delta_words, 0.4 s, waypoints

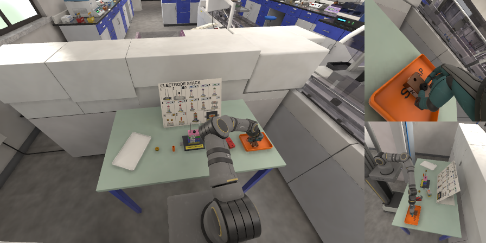R 452 741 499, 0 100 1, 99 0 16, 11, tips 14 22 90, 14 56 91, 5 36 62. Base. Head -8 48. Camera 762, 0 74 67, 100 0 0

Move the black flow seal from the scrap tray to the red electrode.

R up 1 tipnear 1 close 2t501503500i500498501m500500500 B500500500
